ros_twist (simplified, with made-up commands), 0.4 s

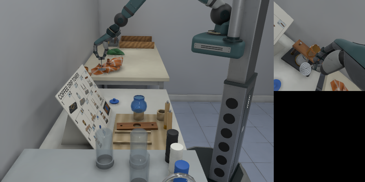R 592 379 267, 0 0 -100, 83 56 0, 5, tips 15 36 124, 25 56 125, 7 56 125. Base. Camera -342 1360 600, 53 -76 -37, -82 -58 2

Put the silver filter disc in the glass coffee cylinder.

twist: {linear: {x: 0.148, y: 0.118, z: 0.080}, angular: {x: 0.00, y: 0.00, z: 0.00}}
gripper: {position: 0.000}
thumb: {thumb_x: 0.000, thumb_y: 0.000, thumb_z: 0.000}
index: {index_x: 0.000, index_y: 0.000, index_z: 0.000}
middle: {middle_x: 0.000, middle_y: 0.000, middle_z: 0.000}
cmd_vel: {linear: {x: 0.000, y: 0.000}, angular: {z: 0.000}}
